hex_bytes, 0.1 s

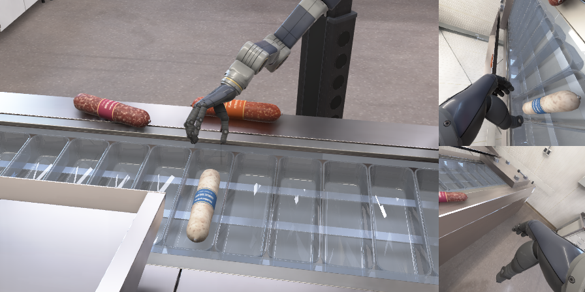R -236 664 1902, 1 99 -16, -98 -2 -19, 96, tips 15 -12 123, 21 106 124, 4 106 125, -13 107 122, -28 104 102. L -32 815 1207, 0 81 -58, 97 14 20, 62, tips 15 -9 124, 21 -85 126, 4 -85 126, -13 -86 122, -27 -88 109. Camera 1811, 0 57 82, 100 1 0

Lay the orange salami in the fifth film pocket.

8008008008008008000008008008008008008008008008008008008008008008008778507527B77F37345B3800800800800800800800800800800800800800800800
